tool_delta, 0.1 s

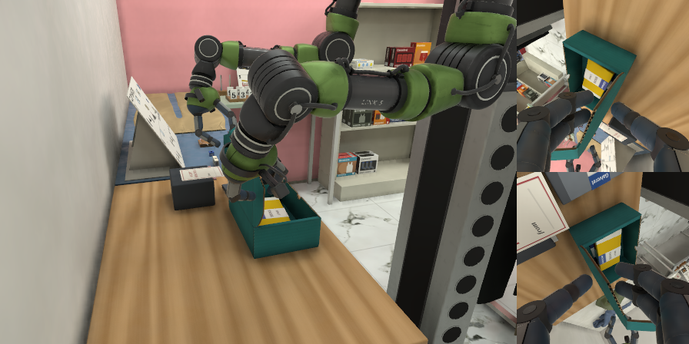R -92 279 886, 47 76 -45, 88 -44 17, 24, tips 0 -20 145, 12 22 146, -12 20 146. L 1 280 582, 13 76 63, -83 44 -36, 20, tips 0 18 146, 12 -18 147, -12 -20 147. Base. Camera 464, 0 39 92, 100 0 0

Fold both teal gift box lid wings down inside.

R498494519501500498492t500505500i500496500m500496500 L502506518499500501490t500494500i500506500m500505500 B500500500
